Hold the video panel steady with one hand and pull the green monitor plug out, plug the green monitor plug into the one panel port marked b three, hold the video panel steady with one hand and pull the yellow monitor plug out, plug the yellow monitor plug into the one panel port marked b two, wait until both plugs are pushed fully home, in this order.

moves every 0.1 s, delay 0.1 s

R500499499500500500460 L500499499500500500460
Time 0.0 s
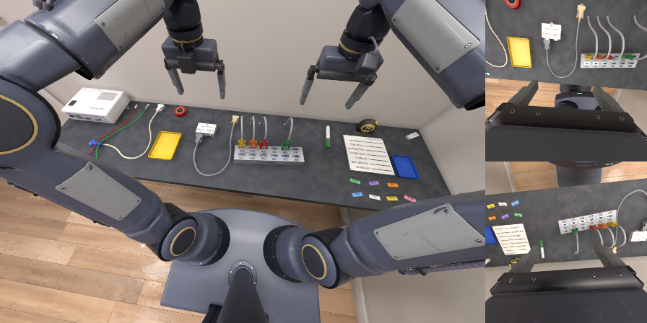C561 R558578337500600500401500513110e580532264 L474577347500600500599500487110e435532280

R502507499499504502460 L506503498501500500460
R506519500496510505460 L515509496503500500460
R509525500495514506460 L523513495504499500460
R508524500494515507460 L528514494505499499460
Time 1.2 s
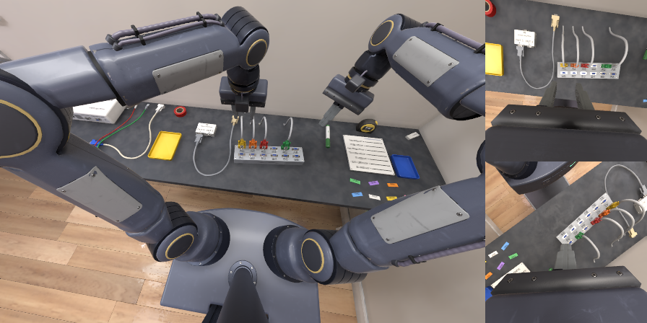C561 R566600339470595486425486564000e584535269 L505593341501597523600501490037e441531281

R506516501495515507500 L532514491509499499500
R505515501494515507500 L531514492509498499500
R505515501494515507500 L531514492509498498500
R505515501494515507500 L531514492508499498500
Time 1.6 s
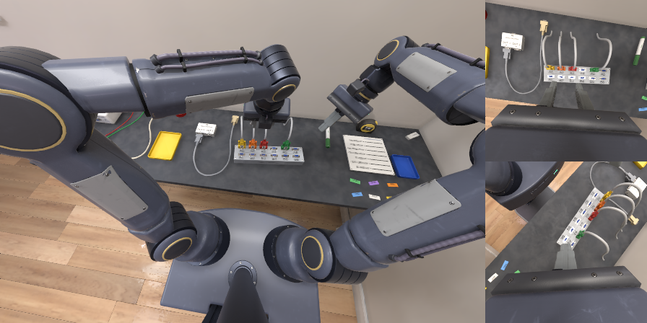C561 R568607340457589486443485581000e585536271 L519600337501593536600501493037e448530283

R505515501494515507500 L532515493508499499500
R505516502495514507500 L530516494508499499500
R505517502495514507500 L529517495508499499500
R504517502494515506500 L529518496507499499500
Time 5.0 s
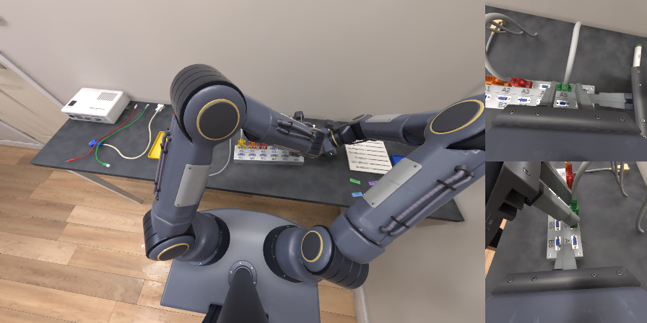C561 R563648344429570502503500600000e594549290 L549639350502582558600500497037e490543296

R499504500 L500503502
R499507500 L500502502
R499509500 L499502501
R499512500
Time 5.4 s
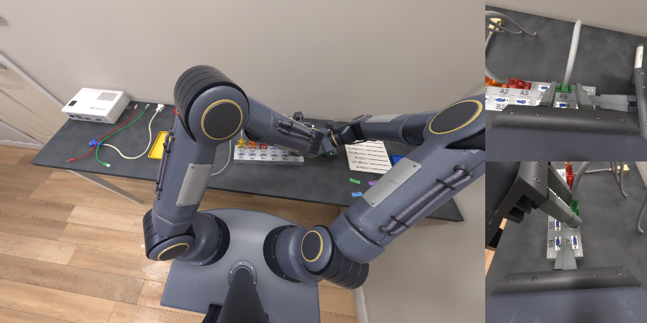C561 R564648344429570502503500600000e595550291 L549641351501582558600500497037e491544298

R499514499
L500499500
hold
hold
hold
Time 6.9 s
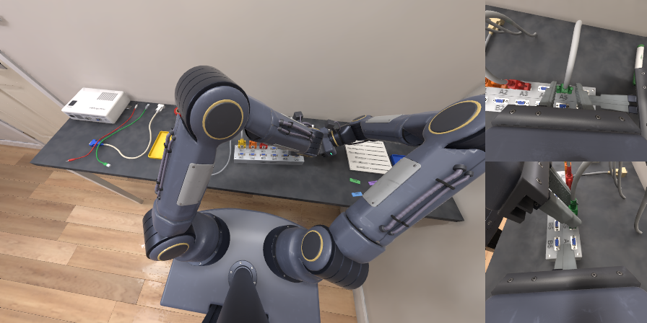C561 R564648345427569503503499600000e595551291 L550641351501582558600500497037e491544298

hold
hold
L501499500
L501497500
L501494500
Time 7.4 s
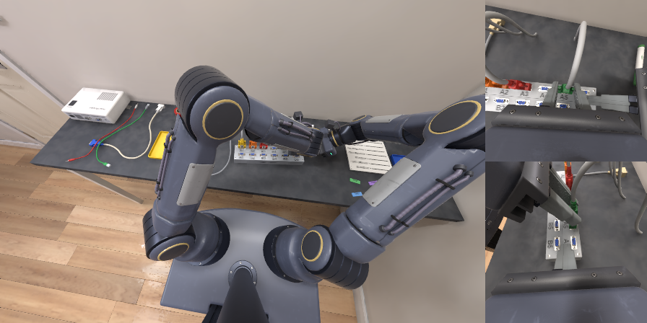C561 R564648345427569503503499600000e595551291 L549641351501582558600500498030e491544298

L501491500500501500500
L501488499
L501486499
L501490499
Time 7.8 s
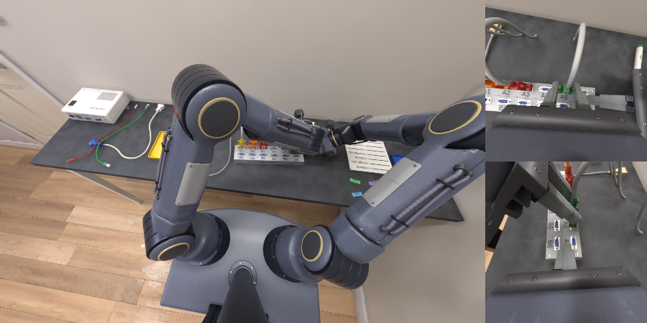C561 R563648345427569502503499600000e595551291 L550638351502582557600500497030e490543298

hold
L499500500
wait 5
L499501500
hold
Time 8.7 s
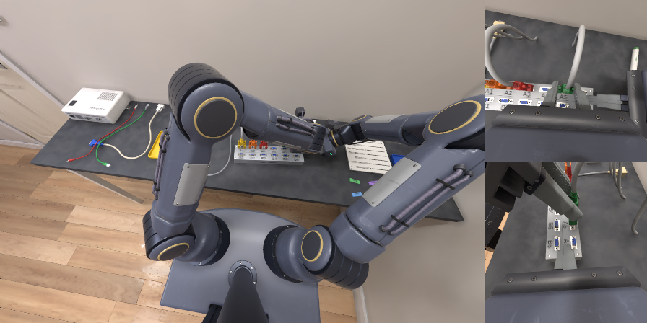C561 R563648345427569503503499600000e595551291 L550637351502582558600500497030e489542298

hold
hold
L495499491
L488499482500500499500
L479499481
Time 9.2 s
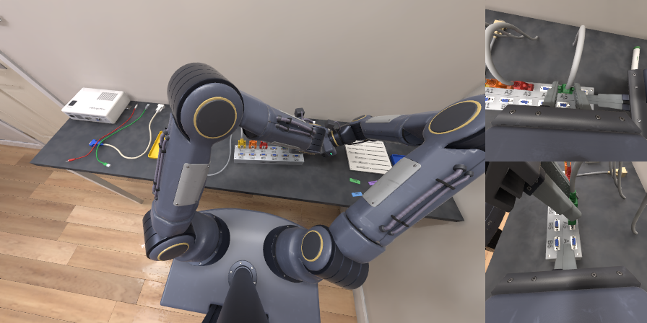C561 R563648345427569502503499600000e595551291 L549637350502582558600500497030e488542297

L470500485500499499500e478488493
L466500490
L466500495499499499500
L471501498
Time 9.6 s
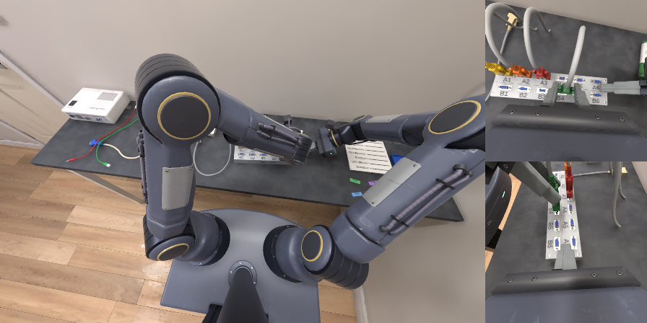C561 R564648345427569503503499600000e595551292 L537637343503581558600499497030e480537293

L477501500500500499500
L483502501
L488502501
L493503500
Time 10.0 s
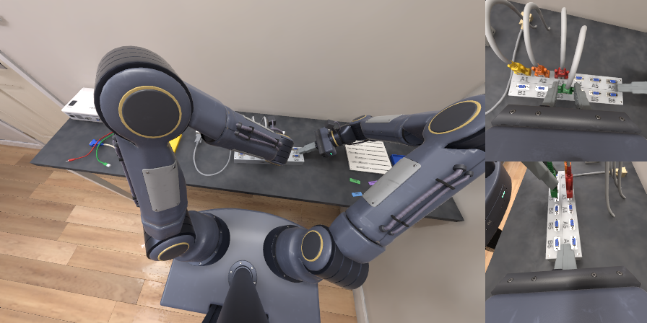C561 R564648345428569503503499600000e595551292 L527637343504582558600497497030e473534291

L497503500
L499502500
L499501500
hold
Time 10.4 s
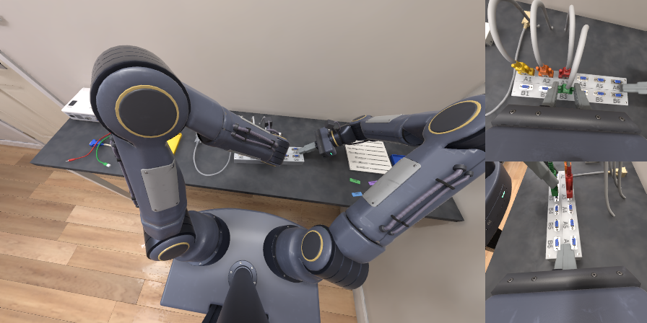C561 R564648345428569503503499600000e595551291 L525638343504582558600497498030e472534291

hold
L500501501
hold
L500502500
L500503500
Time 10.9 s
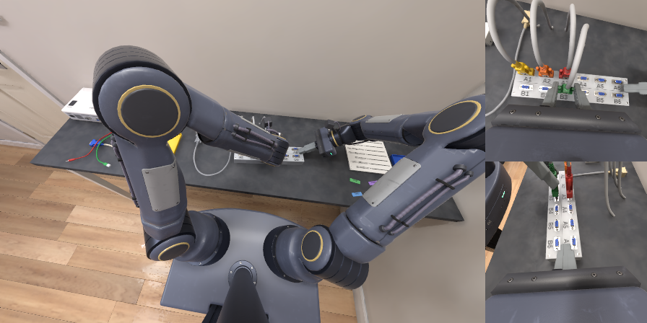C561 R564648345428569503503499600000e595551291 L525639343504582558600497498030e473534291

L500504500
L500505500
L500507500499500500500
L500509500
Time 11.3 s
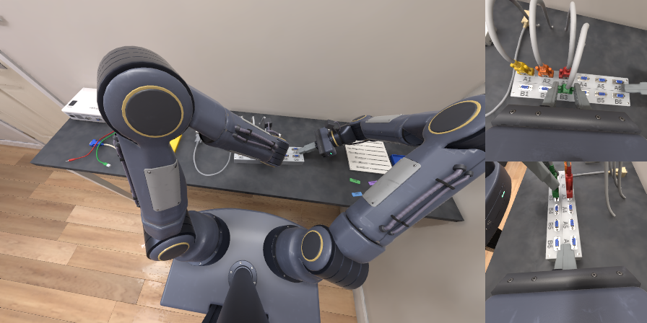C561 R564648345428569503503499600000e596551292 L525640343504581558600497498030e473535292

L500511499498500500500
L500512499497500500500
L500513499
L500513499
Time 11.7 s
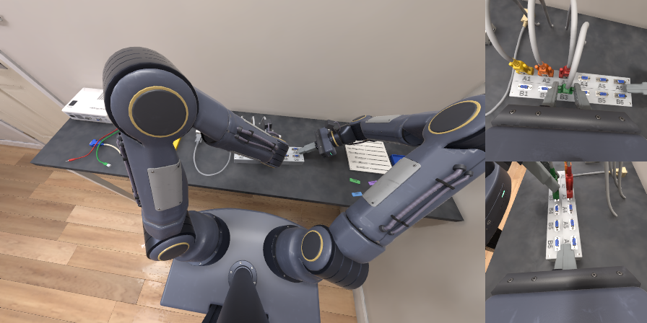C561 R564648345428569503503499600000e596551292 L525641343503582558600498498030e475535292

hold
hold
L501509499497500500500
L501505500498500500500
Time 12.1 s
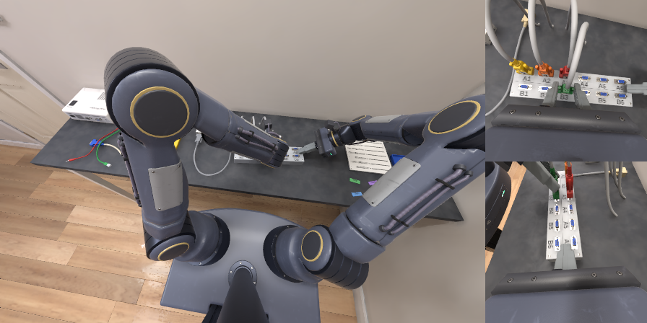C561 R564648345428569503503499600000e596551292 L525641343503581558600498498030e475535292

L501501500
L501498500
hold
L501497499
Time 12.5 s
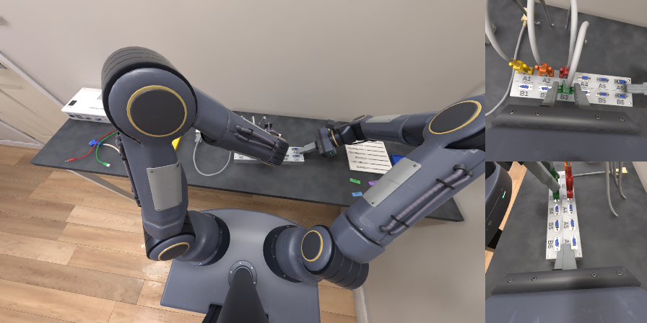C561 R564648345427569502503499600000e595551291 L525641343503582557600498498030e474535292

hold
L501497499501500499500
hold
hold
L500500500500500500500
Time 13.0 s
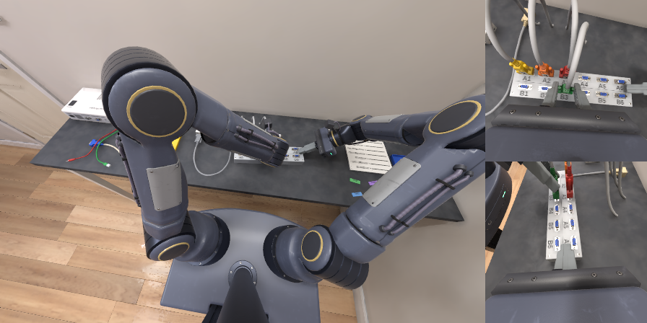C561 R564648345428569502503499600000e595551291 L525641343503582557600498498030e474535292

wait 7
L500500500500500500514
L500500500500500500507
hold
hold
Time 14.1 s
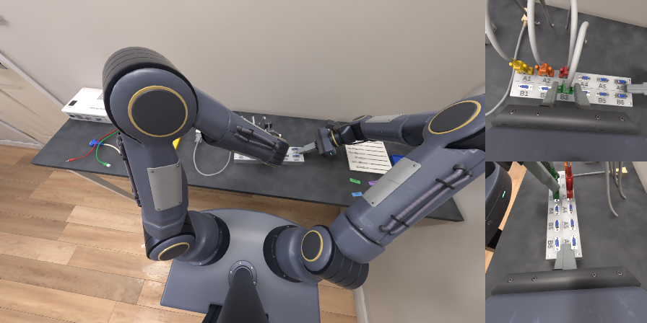C561 R564648345427569502503499600000e595551292 L525641343503582557600498498038e474535292

hold
hold
hold
R500509498 L500495496
R501501498 L500486491
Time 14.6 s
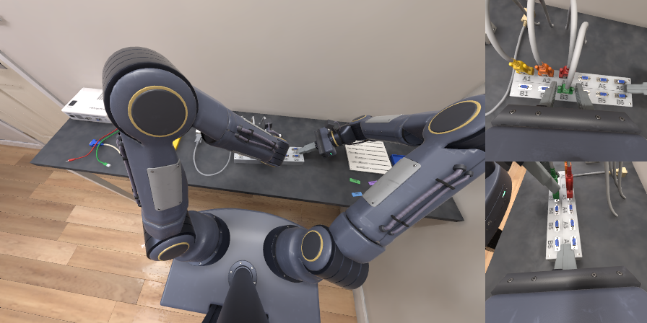C561 R563648345427569502503499600000e595551292 L525641343503582557600498498037e474535292

R499490498 L498477485
R497478498 L496471480
R488471498 L485472481
R475471499 L468477488500501501500
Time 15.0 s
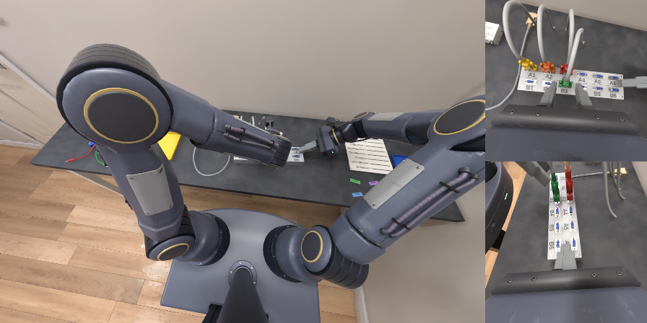C561 R563644344429570502503500600000e593548288 L524632337503582557600498498037e467532286

R467477500 L458485498
R466483500 L457491507500500501500
R470491500 L465495512
R476499500 L475498515500500501500
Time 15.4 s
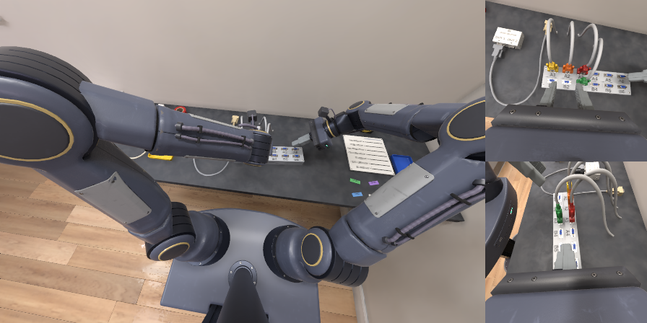C561 R551634344429571502503500600000e589542283 L509625336502582557600499497037e450529280

R485503500 L485500512
L494500505
hold
hold
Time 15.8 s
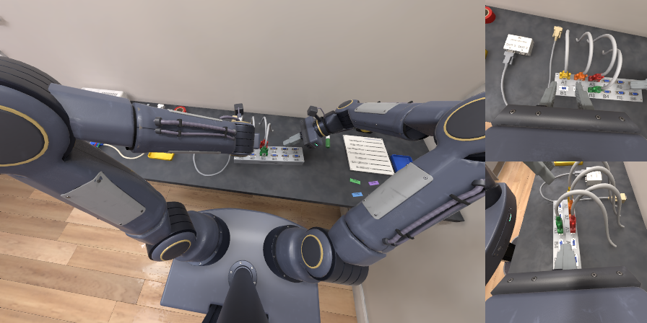C561 R544634344429571502503500600000e587542283 L502624340502582557600500497037e445530278

hold
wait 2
R500501499 L500500499
hold
hold
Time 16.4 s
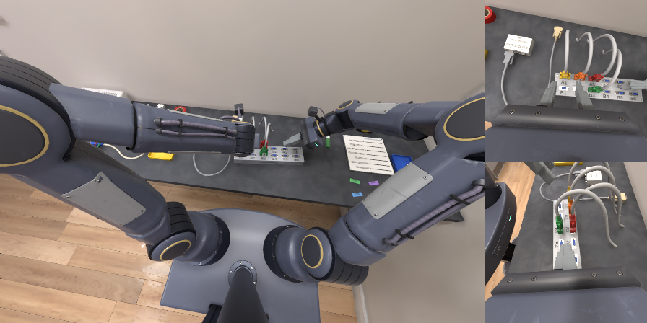C561 R545634344429571502503500600000e587542284 L502624340502582557600500497037e445530278

R498501499 L500500500
R491509499 L500506503
R483518500 L499512507
R482521501 L499516510
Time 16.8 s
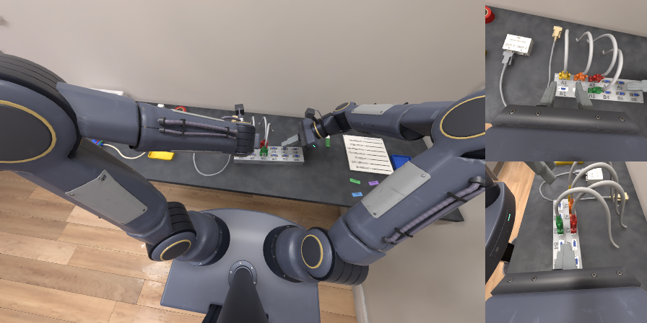C561 R542637344429571502503500600000e587542285 L502626342502582557600500497037e446530279

R484519500 L500518511
R489515499 L500517511
R494511499 L500514510
R497508499 L499512508
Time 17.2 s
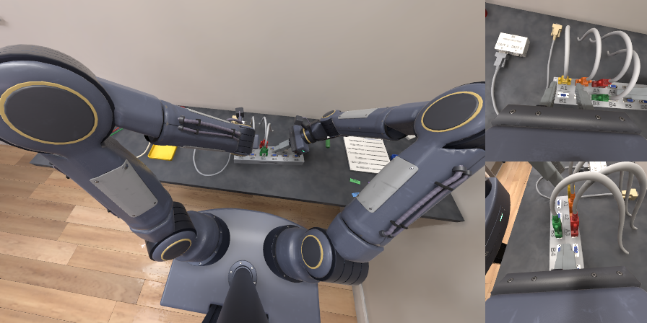C561 R536645344429571502503500600000e586545291 L502634347502582557600500497037e452531285

R498506499 L499510506
R499504499 L500508504
R499503499 L500507504
R500502500 L500506504
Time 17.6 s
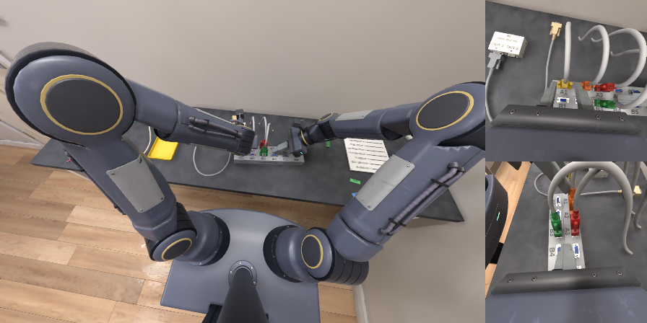C561 R536647344429571502503500600000e586547292 L502638349502582557600500497037e456532288

R500502500 L500505503
R500503499 L500503502
R499503499 L500502501
R499505499 L500502501
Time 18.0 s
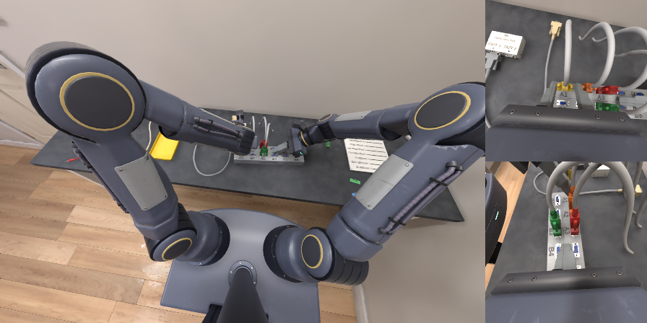C561 R536648345429570502503500600000e586547293 L502640351502582557600500497037e458532290

R499508499 L500502502
R499510499
R499512499
hold
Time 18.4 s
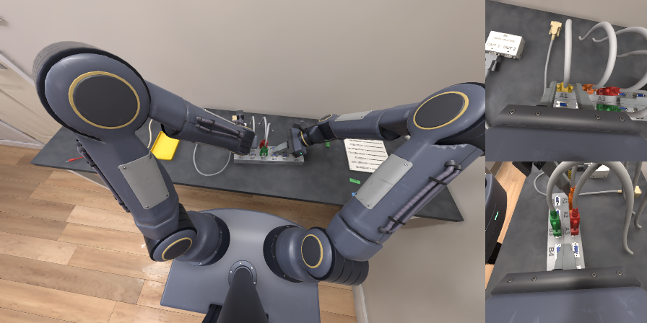C561 R536648345428570502503500600000e587548294 L502641352502582557600500497037e459533292

R500513498
hold
hold
L500500500500500500463
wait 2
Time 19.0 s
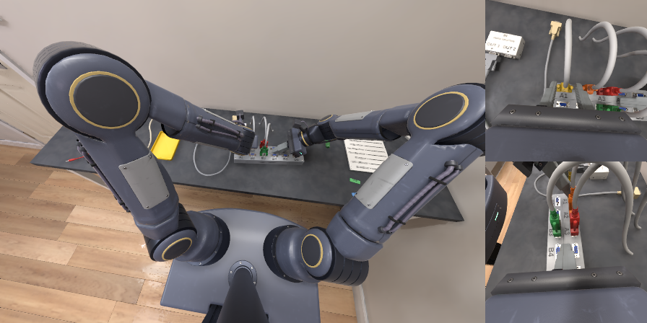C561 R536648345428569502503499600000e587548294 L503641352502582557600500497037e459533292

L501500499
hold
hold
L501499499
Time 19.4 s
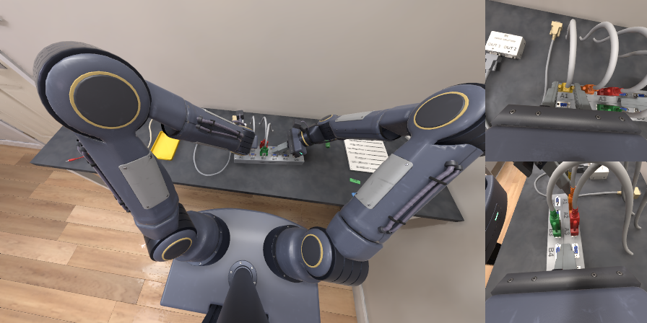C561 R536648345428569502503500600000e588548294 L502641352501582557600500497030e459533292

L500496499
L500494499
L500491499
L501488499
L501486499
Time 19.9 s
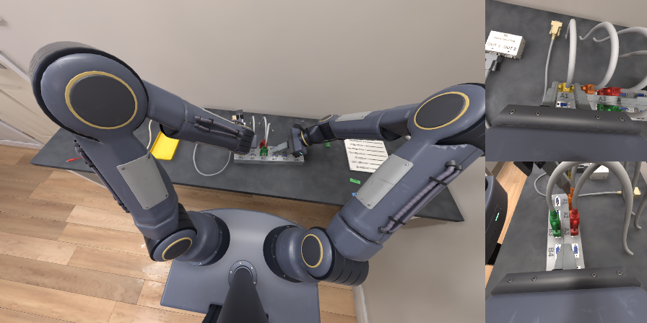C561 R536648345427569502503500600000e587548294 L502640352502582557600500497030e458533291

L501489499
hold
L500499500
hold
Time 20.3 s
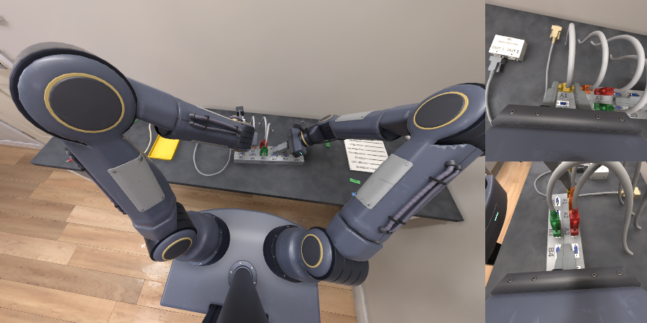C561 R536648345428569502503499600000e587548294 L502636352502582557600500497030e456532290

hold
hold
hold
L499500501
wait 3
L501499491
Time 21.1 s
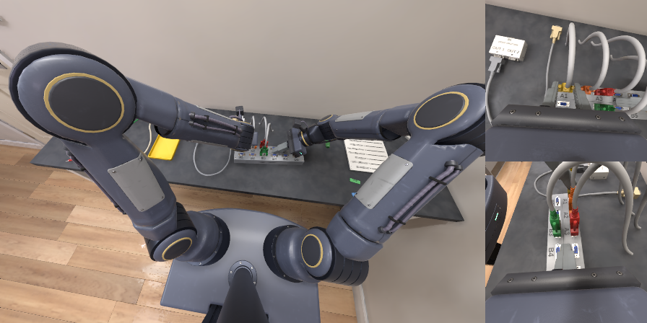C561 R536648345428569502503499600000e587548294 L502637352502582557600500497030e456532290

L503499481
L510500478
L518501481
L521501488
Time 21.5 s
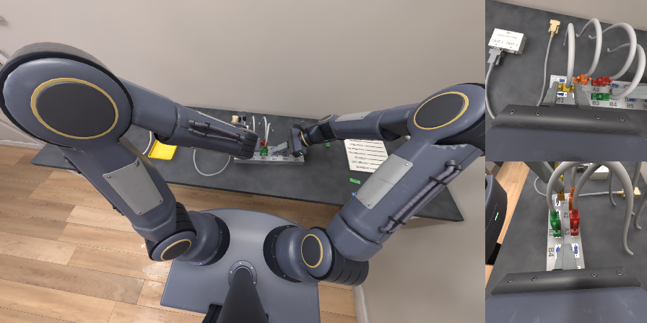C561 R536648345428569502503499600000e588548294 L505636345502582557600500497030e456531287

L518501495499500499500
L514502499
L510503500
L505504500
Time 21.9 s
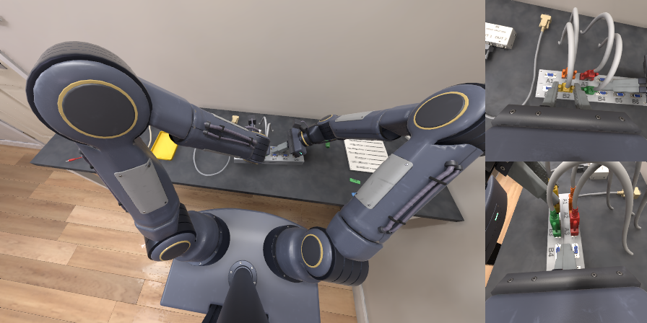C561 R536648345427569502503499600000e587548294 L513637343502582557600499497030e462532289

L502503500
L501502500
hold
hold
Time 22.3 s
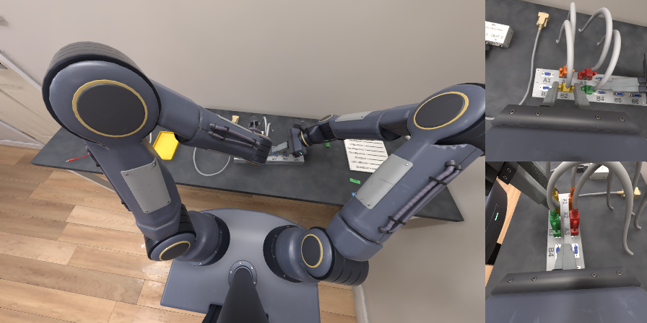C561 R536648345427569502503499600000e587548294 L514639343502582557600499497030e464532289

hold
L499500500
L499501500
L499503500
L500504500
L500504500
L500505500
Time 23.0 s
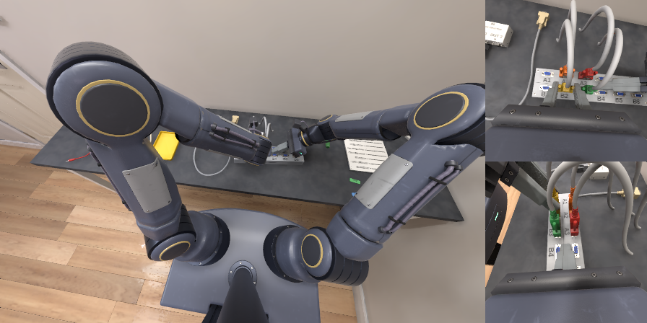C561 R536648345428569502503499600000e587548295 L513639343502582557600499497030e464532290

L500507500
L500509500
L500511500498500499500
L500512500
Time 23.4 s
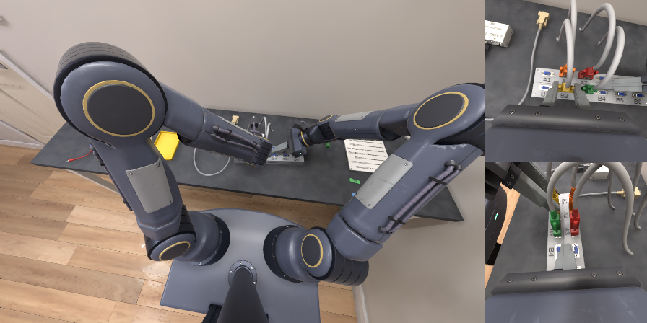C561 R536648346428569503503499600000e587548295 L514640343502582558600499497030e466533290

L500512500
L500513499497501500500
hold
hold
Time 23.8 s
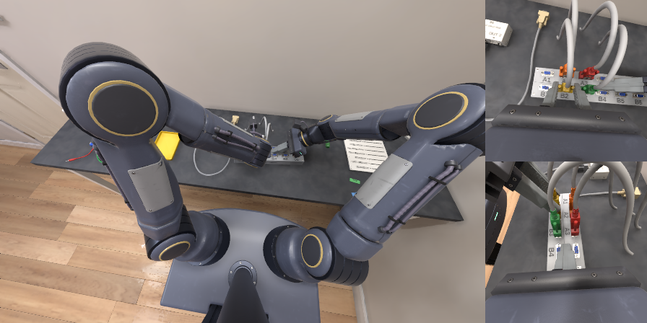C561 R536648346428569503503499600000e588548295 L514641343503582558600499497030e466533291

L500509500497500500500
L500505500498500500500
L500501500
L500499500499500500500
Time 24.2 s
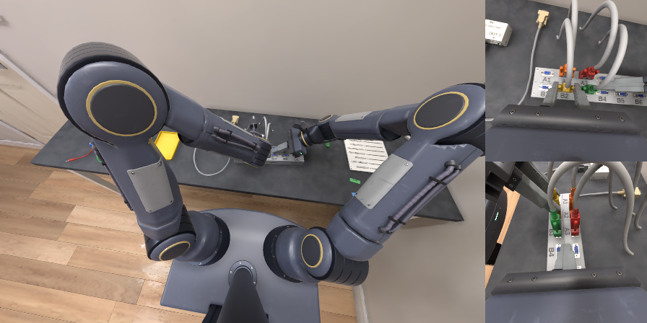C561 R536648345427569502503499600000e588548295 L513641343502582557600499497030e466533290

L500498500
hold
hold
L500500500
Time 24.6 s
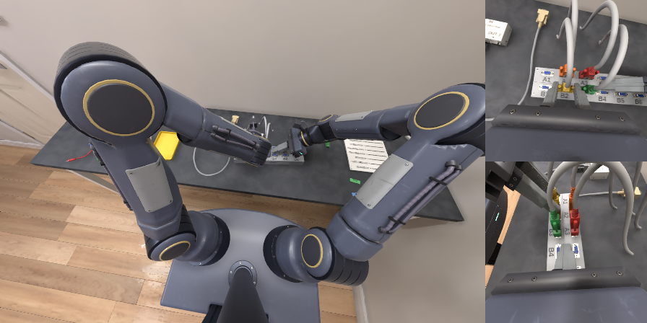C561 R536648345428569502503500600000e587548294 L513641343502583556600499497030e465533290

hold
hold
hold
L500500500500500500514
L500500500500500500507
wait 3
